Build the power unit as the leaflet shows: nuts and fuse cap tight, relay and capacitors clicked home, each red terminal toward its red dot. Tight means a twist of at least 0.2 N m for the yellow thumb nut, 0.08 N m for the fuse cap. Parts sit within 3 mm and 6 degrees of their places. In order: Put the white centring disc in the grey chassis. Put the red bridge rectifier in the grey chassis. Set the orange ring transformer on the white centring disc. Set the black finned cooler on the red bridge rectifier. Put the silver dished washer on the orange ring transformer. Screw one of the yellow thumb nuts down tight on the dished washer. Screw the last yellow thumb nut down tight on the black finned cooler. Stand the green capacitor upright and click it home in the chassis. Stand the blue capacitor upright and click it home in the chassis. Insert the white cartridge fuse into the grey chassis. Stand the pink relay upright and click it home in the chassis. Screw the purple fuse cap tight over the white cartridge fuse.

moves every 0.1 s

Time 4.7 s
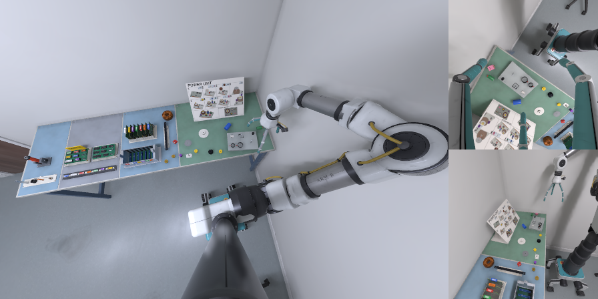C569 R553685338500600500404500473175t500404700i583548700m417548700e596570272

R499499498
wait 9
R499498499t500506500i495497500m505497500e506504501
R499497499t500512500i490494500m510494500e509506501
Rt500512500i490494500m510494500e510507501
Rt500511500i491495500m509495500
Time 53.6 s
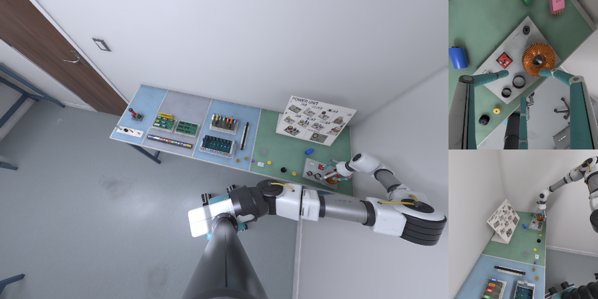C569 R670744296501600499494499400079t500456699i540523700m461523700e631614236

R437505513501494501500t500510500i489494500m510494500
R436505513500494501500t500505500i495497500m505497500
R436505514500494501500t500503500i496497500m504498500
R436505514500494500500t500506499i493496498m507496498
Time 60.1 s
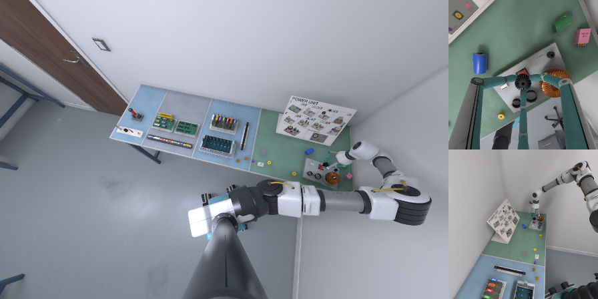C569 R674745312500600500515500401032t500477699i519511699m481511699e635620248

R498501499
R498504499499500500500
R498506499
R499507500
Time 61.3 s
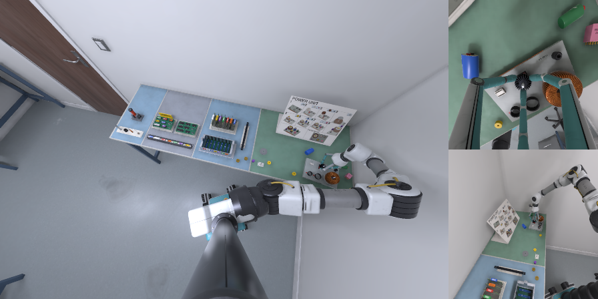C569 R674754312499600499514499401032t500477699i519511699m481511699e637625251

hold
hold
Rt500508498i489493497m511494496
Rt500503499i496498499m504498499
Rt500499500i501500500m499500500
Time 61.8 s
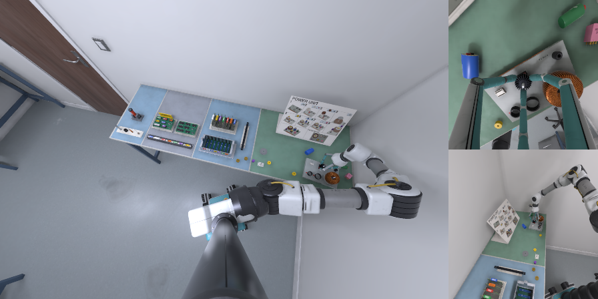C569 R674754312499600499514499401033t500477699i519511700m481512699e637625251

Rt500499500i501501500m499500500
Rt500498500i501501500m498501500
Rt500498500i502501500m498501500
Rt500494500i505503500m495503500
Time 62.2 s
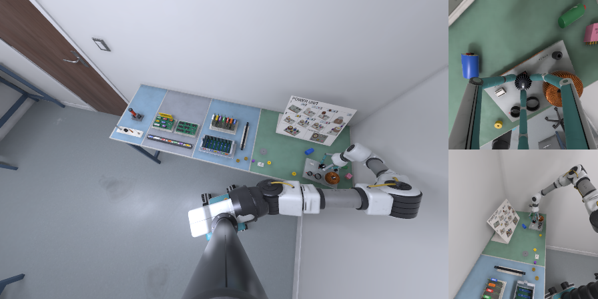C569 R674754312499600499514499401038t500474699i521512700m478513699e637625251

Ri506503500m495503500
Rm496502500
hold
hold
hold
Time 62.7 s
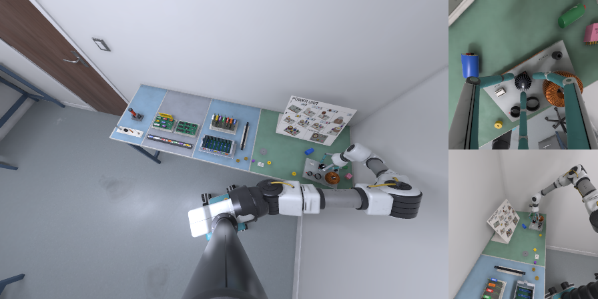C569 R674754312499600499514499401049t500469699i527515700m473516699e637625251

R497487500
R494477501
R483471505
R469476509t500497501i502502500m497501500
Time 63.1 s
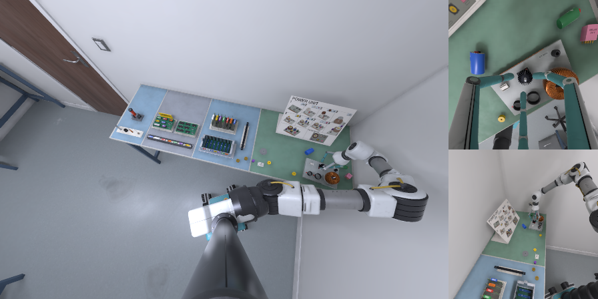C569 R671748313500600499514499401050t500469699i527515700m473516699e635621250

R455487514t500491501i507504500m492504500e497490502
R446498517t500490500i508505500m491505500e499496507
R440505518m494504500
R437508520
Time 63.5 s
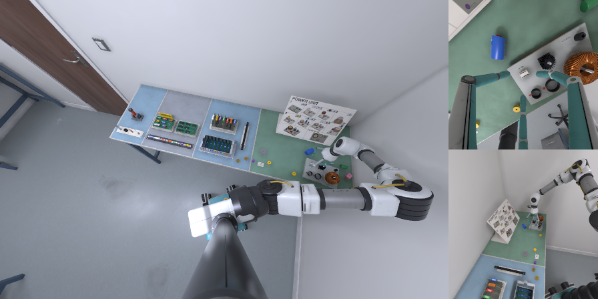C569 R653747319500600499514499401069t500459699i535520700m465520699e634617251

R436508520
R435509521
R435509520501500500500
R435509520
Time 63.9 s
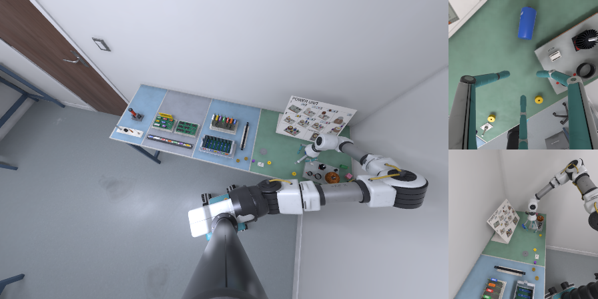C569 R631750326500600500514500401070t500459699i535521700m464521699e634616259

R435508520e504518526
R435508521e506525526
R435509520
R435509520
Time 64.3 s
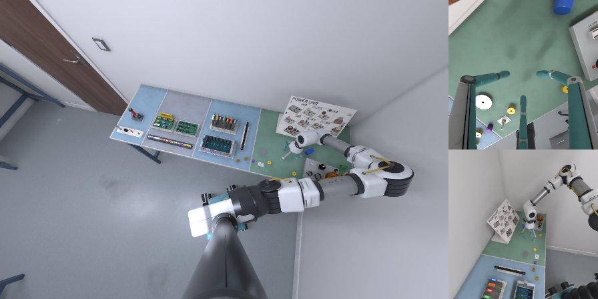C569 R609754333500600500514500401070t500459699i535521700m464521699e636623268

R435509520
R435508520
R436508519
R440508518
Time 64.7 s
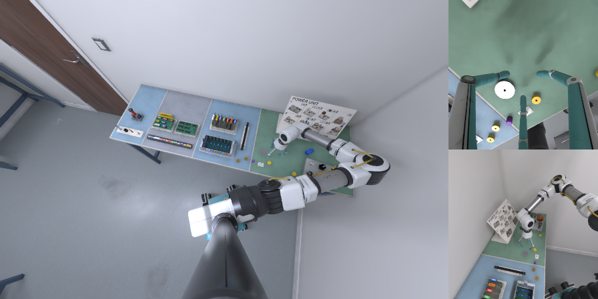C569 R587757340500600500514500401070t500459699i535521700m464521699e637638279

R450506515
R462504511
R477501506
hold
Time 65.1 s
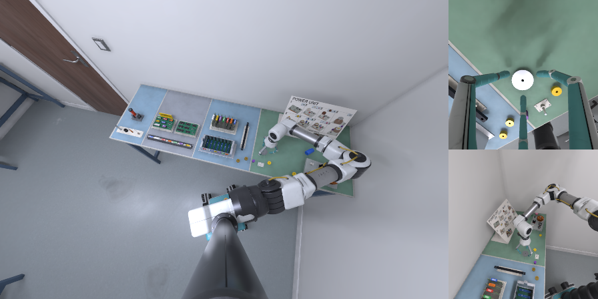C569 R575759344500600500514500401070t500459699i535521700m464521699e635652287

hold
hold
R499505498
R499511498501499499500
R499514498
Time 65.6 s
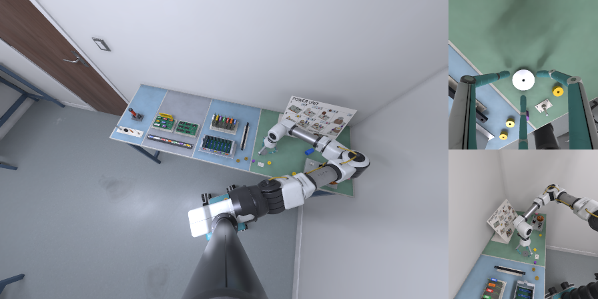C569 R575760344500600500515500401070t500459699i535521700m464521699e635653288

R499511498
R499506498500500500500
hold
hold
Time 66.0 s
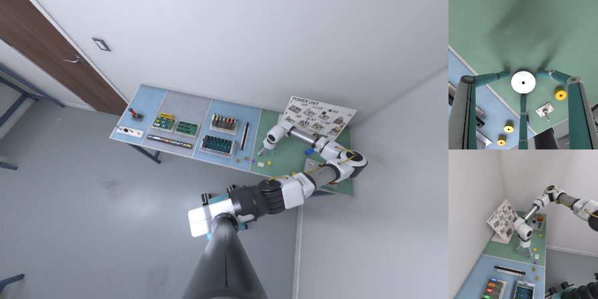C569 R575764344500600500515500401070t500459699i536520700m465520699e635654288

Rt500503500i497499500m502499500
Rt500505500i495498500m504498500
Rt500505500
Rt500505500i495497500m504498500
Rt500505500i495497500m504498500
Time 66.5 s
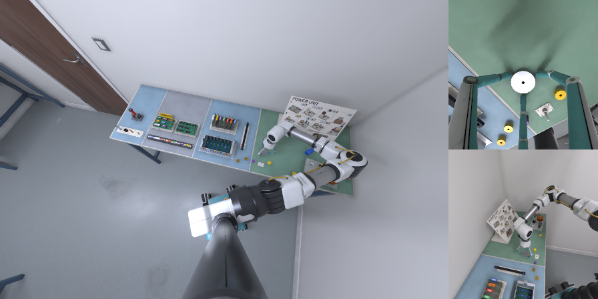C569 R575764344500600500515500401062t500464699i533519700m467519699e635655289

Rt500505500m504498500
Rt500505500i495497500m504498500
Rt500505500i495497500m504497500
Rt500505500i495497500m504497500
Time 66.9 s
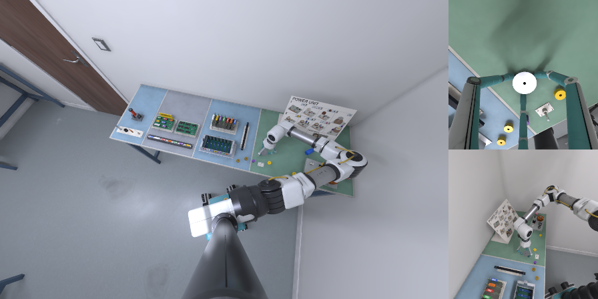C569 R575763344500600500515500401054t500471700i530517700m469518699e635655289

Rt500501500i495497500m504497500
Rt500502499i495498499m503498499
Rt500506498i490494497m509495498
Rt500511497i485492496m514492497
Rt500511497i485491496m515492496
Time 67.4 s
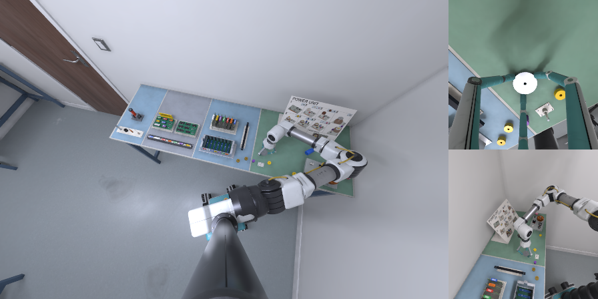C569 R575764344500600500515500401050t500473699i529517699m471517699e635655289

Rt500510498
hold
hold
R502497498
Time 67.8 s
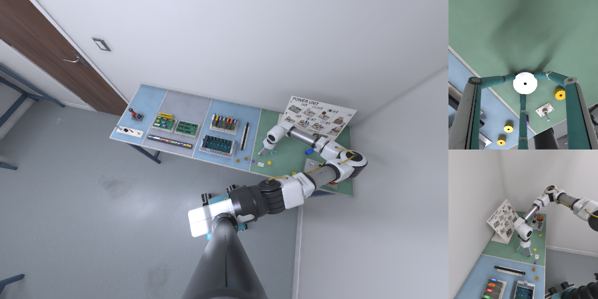C569 R575764344500600500515500401050t500474699i529517699m471516699e635655289

R506494497
R517491491
R528490485
R542488478i484492496m515494497
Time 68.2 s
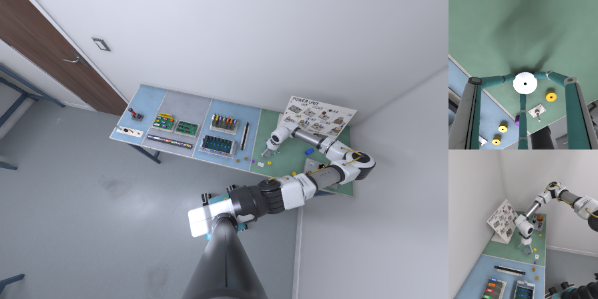C569 R582761341500600500515500401050t500474699i529516699m471516699e636648285

R551487475
R557486472
R559486471e498448465
R560485471
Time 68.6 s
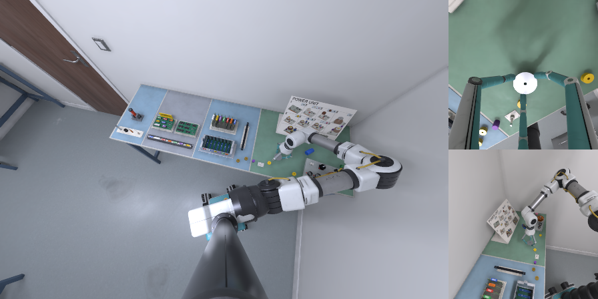C569 R601757332500600500515500401050t500474699i529517699m471517699e636629274

R560485472
R559485471
R559486471499500499500
R559486471
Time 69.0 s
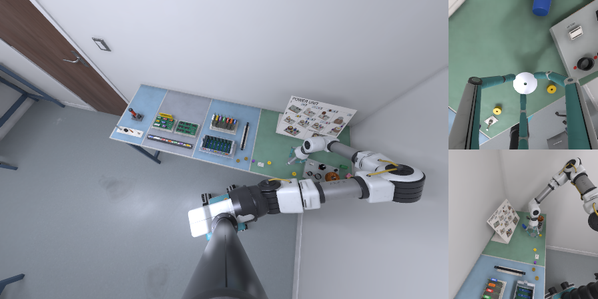C569 R619753324500600500515500401050t500474699i529517699m471517699e634615263

R559486471
R559486471
R559486471e500501466
R559486471
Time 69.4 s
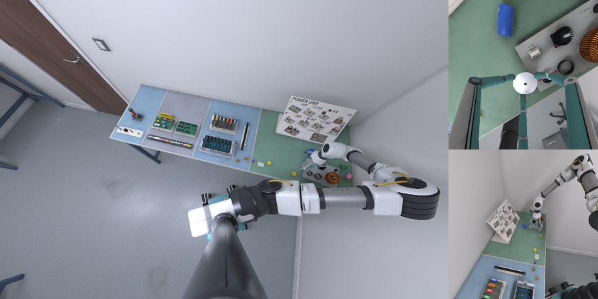C569 R643748313501600500515499401050t500474699i529517699m471517699e632611252

R559486471
R559486471t500509498i484493496m516495496
R558486472
R558486472
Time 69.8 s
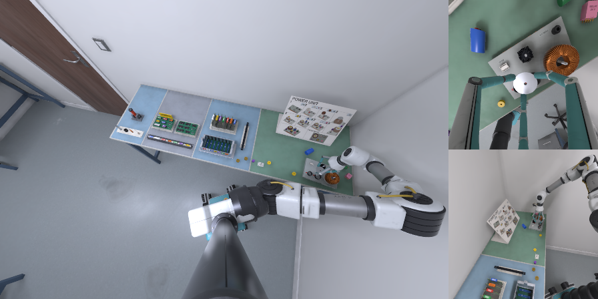C569 R664744303501600500515500401050t500474699i529517699m472518699e632612242

R557487472
R551488475
R542490479
R529498486
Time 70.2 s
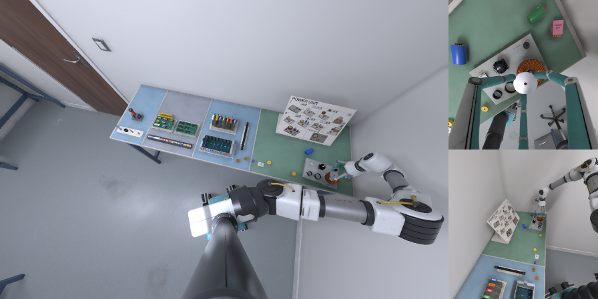C569 R681741295500600500515500401050t500474699i529517699m472518699e632616237

R518505492
R508507496
hold
hold
